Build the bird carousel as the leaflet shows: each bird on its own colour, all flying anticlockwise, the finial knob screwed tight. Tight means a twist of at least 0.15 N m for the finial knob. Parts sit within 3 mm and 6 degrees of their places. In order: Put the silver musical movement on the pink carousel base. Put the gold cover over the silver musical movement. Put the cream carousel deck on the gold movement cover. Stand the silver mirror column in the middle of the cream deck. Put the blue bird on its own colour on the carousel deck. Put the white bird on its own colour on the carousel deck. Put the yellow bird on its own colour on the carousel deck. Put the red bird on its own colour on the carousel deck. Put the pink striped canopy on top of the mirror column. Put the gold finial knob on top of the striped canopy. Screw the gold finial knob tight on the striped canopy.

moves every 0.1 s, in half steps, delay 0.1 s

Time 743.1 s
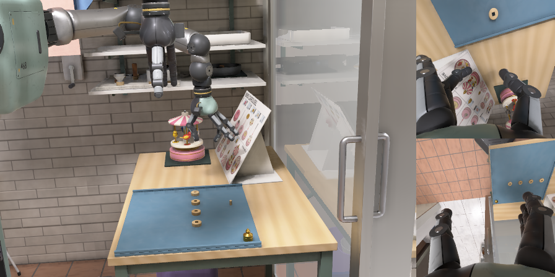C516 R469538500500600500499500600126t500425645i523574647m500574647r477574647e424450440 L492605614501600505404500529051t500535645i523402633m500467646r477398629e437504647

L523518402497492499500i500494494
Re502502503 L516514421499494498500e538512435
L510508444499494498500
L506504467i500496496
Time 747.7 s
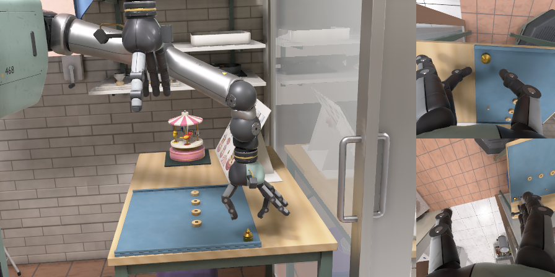C516 R465538468500600500512500599126t500425645i523574647m500574647r477574647e412450415 L516629518500600500400500498051t500535645i523402633m500467646r477398629e460527557

Li500496496
hold
hold
hold
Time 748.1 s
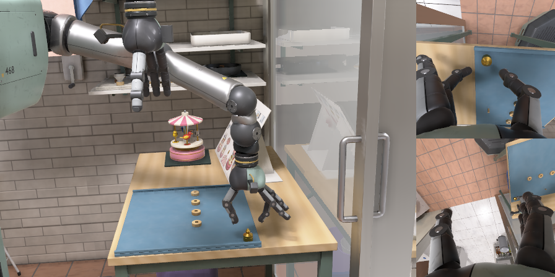C516 R465538468500600500512500599126t500425645i523574647m500574647r477574647e412450415 L516631518500600500400500498051t500535645i523403634m500467646r477398629e460528556

L494498502
Li500496496
L491500501
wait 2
Li500496497
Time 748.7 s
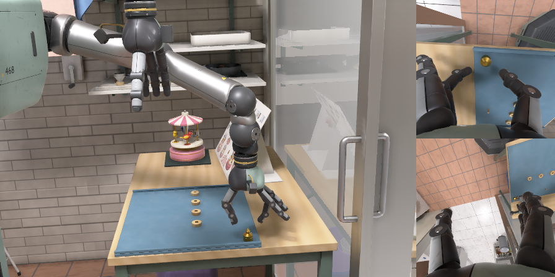C516 R465538468500600500512500599126t500425645i523574647m500574647r477574647e412450415 L516631518500600500400500498051t500535645i523403634m500467646r477398629e460528556

hold
L495498503t500499500i500495495m500501500
L495508503t500496500m500504500
L495520503t500492500m500508500
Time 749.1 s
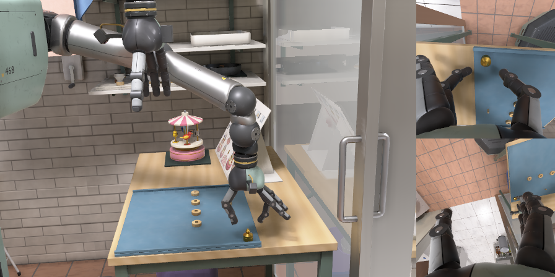C516 R465538468500600500512500599126t500425645i523574647m500574647r477574647e412450415 L516632518500600500400500498049t500534645i523401632m500467646r477398629e459528556

L494532502t500490500m500510500
L494542502t500488500m500511500e474532455
L494538502t500488500m500511500e472532459
L495524503t500494499i500496497m500509498r500501501e475530464
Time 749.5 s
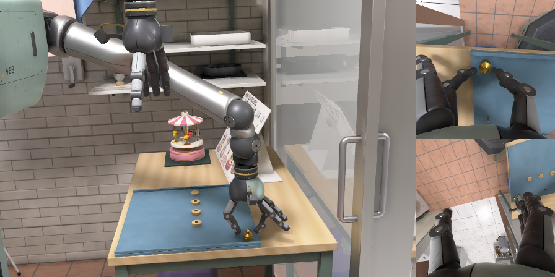C516 R465538467500600500512500599126t500425645i523574647m500574647r477574647e412450415 L516640518500600500400500498025t500523645i523402633m500479646r477398629e455534548

L495512503499500498500t500500501i500495496m500500501r500499500e484520477
Lt500492497i500497497m500513495r500501501
Lt500479491i500502501m500530486r500505504
Lt500468483i500505504m500543472r500506505
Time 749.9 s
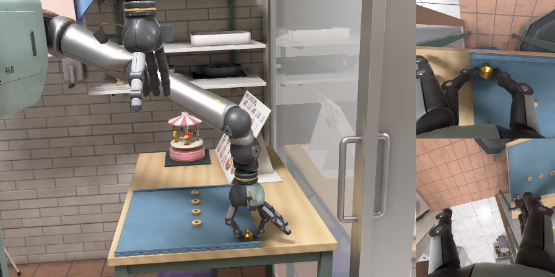C516 R465538468500600500512500599126t500425645i523574647m500574647r477574647e412450415 L516642518500600499400500498020t500520644i523401632m500482646r477399630e453537545

Li500506505m500543472r500506505
Lt500469484i500505503r500506505
Li500503502r500507505
Li500503502r500507505
